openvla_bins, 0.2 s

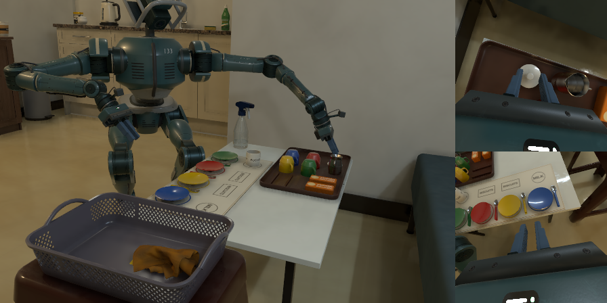R -320 -50 1299, 63 78 -2, -38 28 -88, 17. L 446 1 1585, 44 89 14, -29 29 -91, 34. Base. Camera 543, 4 -95 -31

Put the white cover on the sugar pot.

128 128 128 128 128 128 39 130 140 131 128 128 128 78 128 128 128
